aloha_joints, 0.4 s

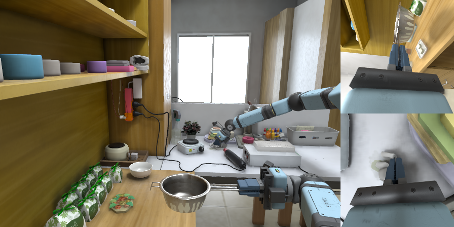R joints 44 75 -70 59 80 -32 -159, 561 -860 17, 47 -27 -84, -51 -86 0, 2. L joints 64 28 -100 124 -29 -105 5, 510 83 215, 100 9 -3, -3 0 -100, 4. Torso joints 267. Camera 596 695 535, 17 -96 -20, -98 -18 0
[1.115, 0.482, -1.741, 2.173, -0.503, -1.830, 0.079, 0.04, 0.769, 1.301, -1.215, 1.038, 1.399, -0.558, -2.768, 0.02, 0.267]

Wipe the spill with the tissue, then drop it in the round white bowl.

[1.115, 0.482, -1.743, 2.172, -0.509, -1.832, 0.078, 0.00, 0.832, 1.241, -1.244, 0.946, 1.423, -0.576, -2.822, 0.00, 0.267]
